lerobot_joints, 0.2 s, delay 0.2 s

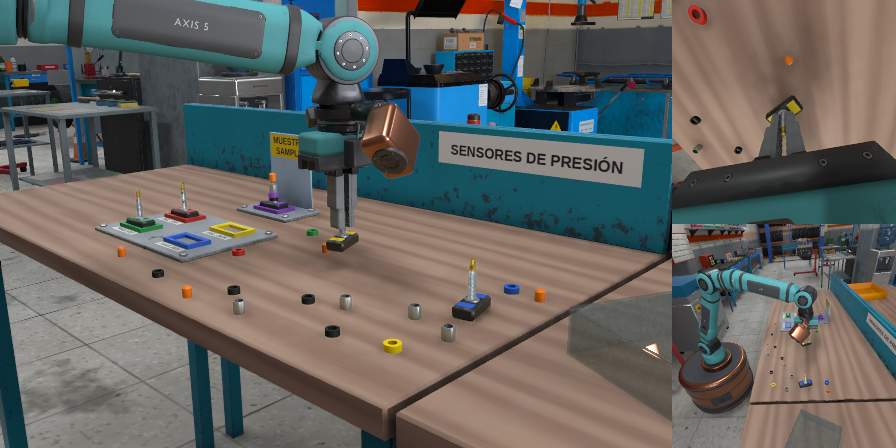R joints 2 24 76 0 80 72, 896 -25 68, 0 0 -100, 96 28 0, 7. Camera 542 -873 296, 36 90 -25, 92 -38 -2
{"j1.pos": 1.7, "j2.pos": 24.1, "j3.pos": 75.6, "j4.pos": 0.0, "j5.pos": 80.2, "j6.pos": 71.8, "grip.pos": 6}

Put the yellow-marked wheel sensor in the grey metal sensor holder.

{"j1.pos": -2.7, "j2.pos": 21.2, "j3.pos": 79.3, "j4.pos": 0.3, "j5.pos": 79.2, "j6.pos": 56.5, "grip.pos": 0}
